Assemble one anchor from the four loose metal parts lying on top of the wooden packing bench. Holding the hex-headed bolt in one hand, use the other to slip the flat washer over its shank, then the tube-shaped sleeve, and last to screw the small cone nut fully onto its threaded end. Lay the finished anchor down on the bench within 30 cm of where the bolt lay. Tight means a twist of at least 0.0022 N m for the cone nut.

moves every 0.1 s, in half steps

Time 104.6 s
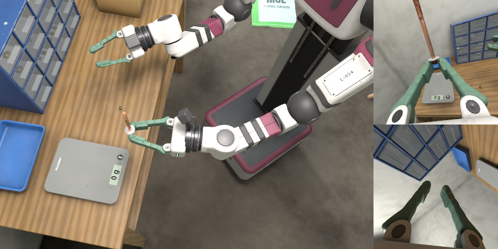C568 R441693378407516466538549421024e544694425 L471680318400500510510500600011e580686337

R499552568484542454500
R503554568481540450500
R509556566483536448500
R513558562483534448500
R519558560483532446500
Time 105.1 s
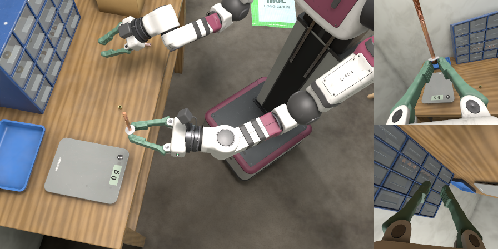C568 R442709396417555492522520404024e541693426 L471680318400500510510500600011e580686337

R525556558483528444500
R531554556483526442500
R537552556487524442500
R543548556489524440500
R549542558491524440500
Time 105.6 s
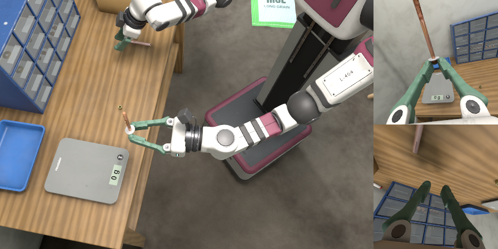C568 R451724412457590498502499400024e528691438 L471680318400500510510500600011e580686337

R555536559493524442500
R559528561497524442500
R551526551500520452500
R526532528500512474500
R510536510
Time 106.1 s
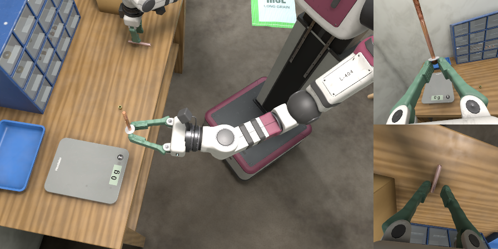C568 R464733426499600499482499402024e521686450 L471680318400500510510500600011e580686337

R502530502502500498500
R500520500
R500510498
hold
hold
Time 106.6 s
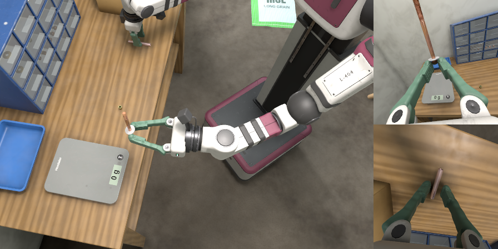C568 R464738426500600500482500402024e521687448 L471680318400500510510500600011e580686337

R500504500
R500510500500502500500
R500514500
R498516500
R500514500
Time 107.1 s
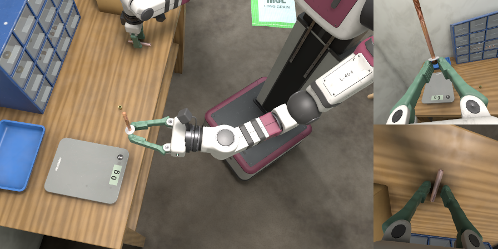C568 R464741426500600500481500402024e522687447 L471680318400500510510500600011e580686337

R500512500
R500510500
R500508500
hold
hold
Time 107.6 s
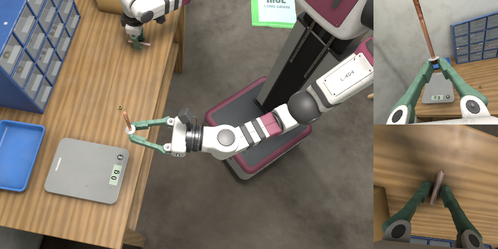C568 R464743426500600500481500402024e522687447 L471680318400500510510500600011e580686337

hold
R502506500500500500490
R502506500500500500490
R502506500498500498490
hold
R500504498500500500490
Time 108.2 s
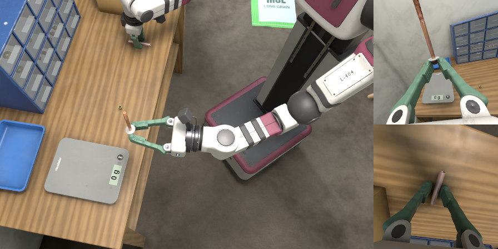C568 R464743426500600500481500402016e522687447 L471680318400500510510500600011e580686337

R500504496500500500492
R500504498500500500487
hold
hold
R500502500
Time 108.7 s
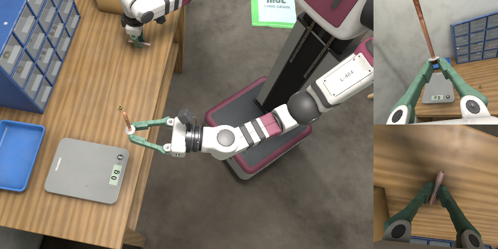C568 R464743426500600500481500402010e522688447 L471680318400500510510500600011e580686337

hold
hold
hold
R500502500
hold
hold
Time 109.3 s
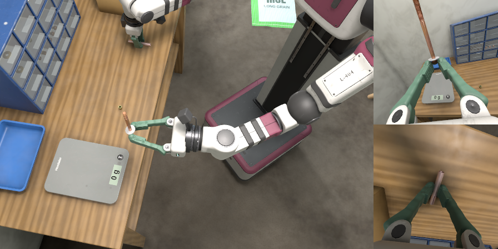C568 R464743426500600500481500402009e522688446 L471680318400500510510500600011e580686337

R500492500
R500482500
R500468500
R500456496498498500500
R492442472490488504500
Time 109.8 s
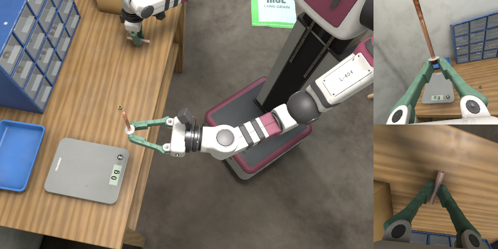C568 R464737425499600499482499402009e521687448 L471680318400500510510500600011e580686337

R483432444480476510500
R481426422474466516500
R481424408468458520500
R487422404468456522500
R491418404468456522500
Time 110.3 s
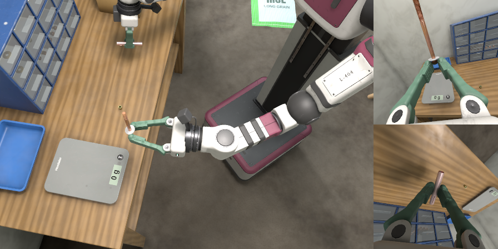C568 R459716404488596473517475405009e517685447 L471680318400500510510500600011e580686337

R495418404468456524500
R497416406468458524500
R497414408468460526500
R497410410468462528500
R501408412466464528500
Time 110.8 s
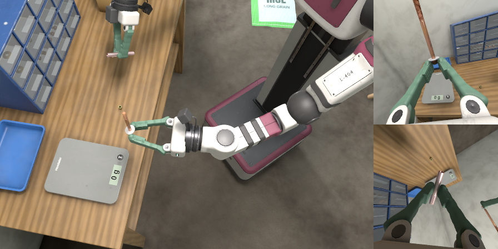C568 R458692378483579441559461430009e511681440 L471680318400500510510500600011e580686337

R503404416466464530500
R505402422466466530500
R507400426464468530500
R511398426464470530500
R515400426464470530500
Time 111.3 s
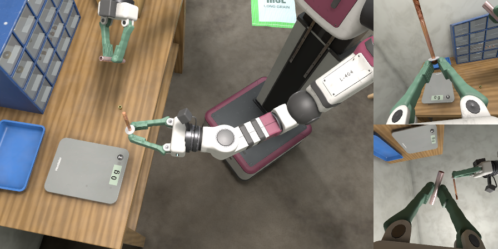C568 R460665356487551415588466466009e504676433 L471680318400500510510500600011e580686337

R521404422462472530500
R523408418460474530500
R525416410458474530500
R527428404460478528500
R531444400462482524500
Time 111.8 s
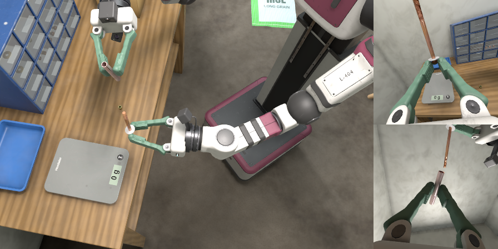C568 R466640331502514401599488500009e503671418 L471680318400500510510500600011e580686337

R533462404468486520500
R521492438480492512500
R510520478
R502528500
R500522504500500500500
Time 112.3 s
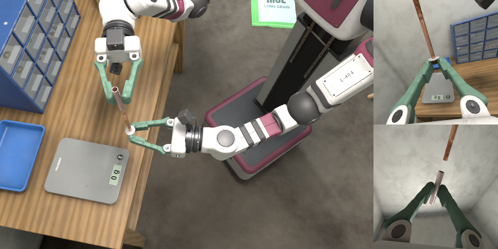C568 R471639317508498400600498508009e508671408 L471680318400500510510500600011e580686337

R500512500
hold
hold
hold
R502504502500500502500
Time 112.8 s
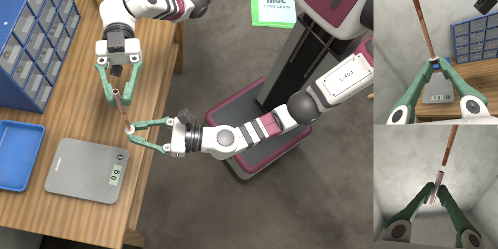C568 R471640317508499400600498508009e508671408 L471680318400500510510500600011e579686337

R502506500
R502508498502500502500
R502508498
hold
hold
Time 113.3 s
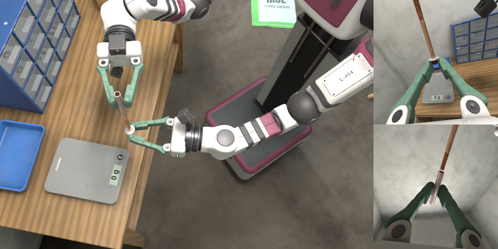C568 R472642317508500400600500508009e509672408 L471680318400500510510500600011e580686337

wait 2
R500500500
R500504500
R500506500
R500508500
R500508500
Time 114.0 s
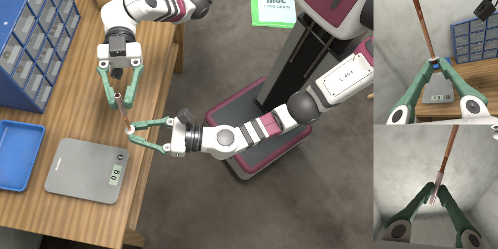C568 R471644317508500400600500508009e509672408 L471680318400500510510500600011e580686337

R500506500
R500504500
hold
R502502502
hold
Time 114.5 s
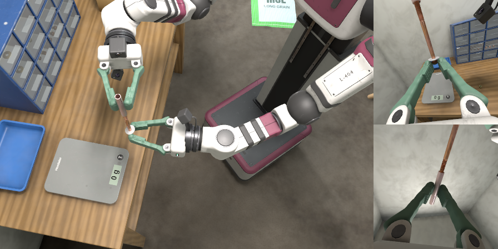C568 R472645317508500400600500508009e509673408 L471680318400500510510500600011e580686337

hold
hold
R500508500
R500520500
R500532500
R500540500
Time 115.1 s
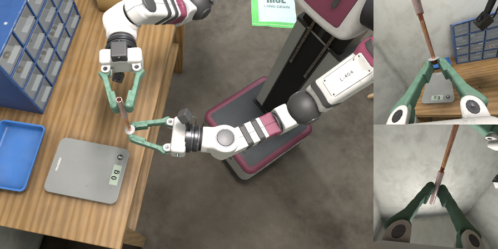C568 R471649317508500400600500508009e511674409 L471680318400500510510500600011e580686337

R500542500
R500542500502500502500
R502544500
R502542500
R500536500
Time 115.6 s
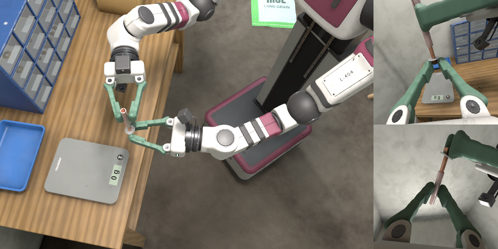C568 R472661317508500400600501508009e513677410 L471680318400500510510500600011e580686337

R500528502
R500518502
R500510500
hold
hold
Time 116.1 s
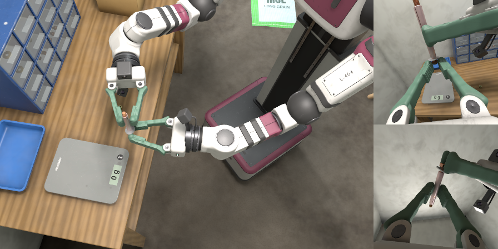C568 R471666317508500400600501508009e514678411 L471680318400500510510500600011e580686337

hold
R500500502500500500517
hold
hold
hold
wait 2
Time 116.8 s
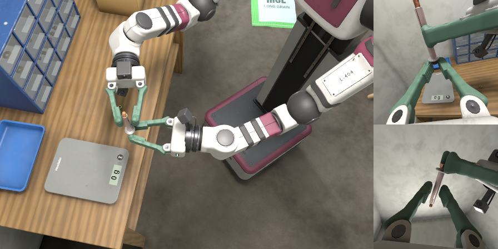C568 R471666317508500400600501508021e514678411 L471680318400500510510500600011e580686337

hold
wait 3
R500498502
R500498508
R498500526
R496500548
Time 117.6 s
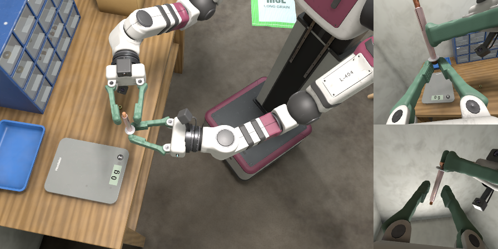C568 R471666319508501400600500508026e514679413 L471680318400500510510500600011e580686337

R497498554
R498500546
R498500528
hold
hold
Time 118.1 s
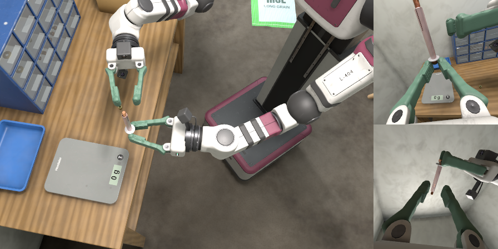C568 R470665329508500400600501508026e513681422 L471680318400500510510500600011e580686337

hold
hold
R502500502
R502504502 L500502500
R500514500e502516500 L500514500e500514500
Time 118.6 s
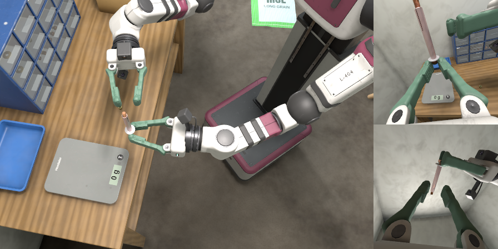C568 R471666329508500400600501508026e514681422 L471681318400500510510500600011e580686337

R500528500e500532500 L500528500e500532500
R500540500e500542500 L500542500e500542502
R498550500e502544500 L500550500e500542502
R500550500e502542500 L500548500e500542502
R502544500e502542500 L500544500e500540502
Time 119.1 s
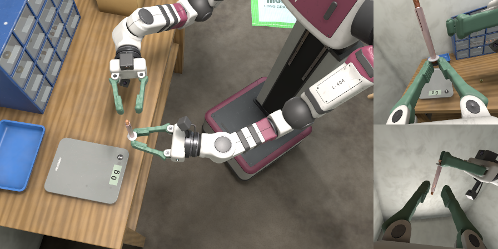C568 R470678329508500400600501508026e514692422 L471692318400500510510500600011e579696338

R502538500e502540500 L500540500e500540500
R500538500e500540500 L500538500e500540500
R500538500e500540500 L500538500e500540500
R500538500e500540500 L500538500e500540500
R500538500e500540500 L500536500e500540500
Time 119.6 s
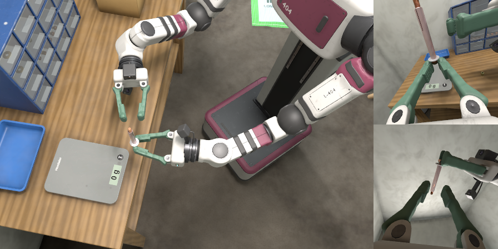C568 R470689329508500400600501508026e514703422 L471704318400500510510500600011e579708338

R500530500e498540500 L502530500e500540498
R500516500e498528500 L502516500e500530498
hold
hold
hold
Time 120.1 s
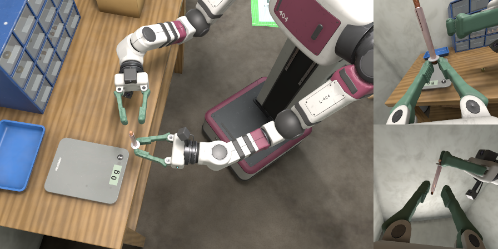C568 R470693329508500400600501508026e513709422 L471708318400500510510500600011e580714337

hold
hold
R496512502508500502500
R490526504518500504500
R484538506528500506500
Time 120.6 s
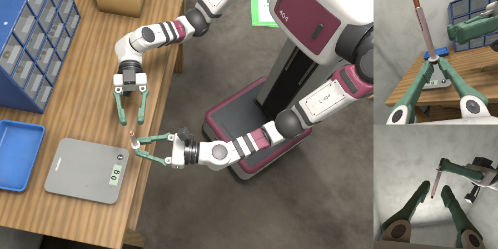C568 R469697330508510401600502509026e513708421 L471708318400500510510500600011e580714337

R478550510538500508500
R474560518550500507500
R472566524556500507500 L500500500
R472564530558502507500
R474560536560502505500
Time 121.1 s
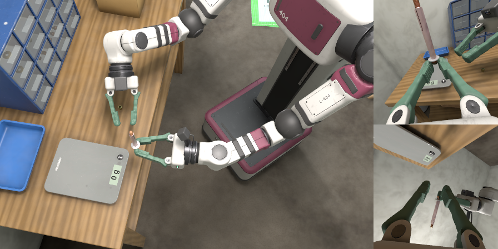C568 R462714336506556418599504510026e508703416 L471708318400500510510500600011e580714337

R476554542560502503500
R476550546560502503500
R479544550560504503500
R481536552560506503500
R483528556560506501500
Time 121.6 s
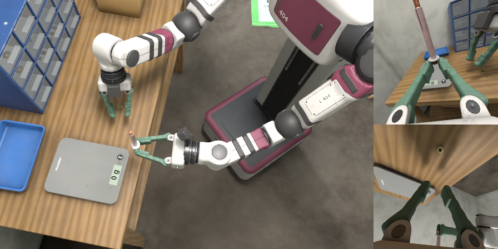C568 R455726350502592461600501507026e504693405 L471708318400500510510500600011e580714337

R483522558560506501500
R487520554556508503500
R490520546548508504500
R494526526528504502500
R498534508
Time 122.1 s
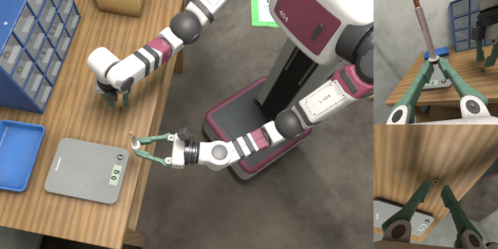C568 R452733362500600500600500502026e503683395 L471708318400500510510500600011e580714337

R500532502
R500524500
R500512498
hold
hold
hold
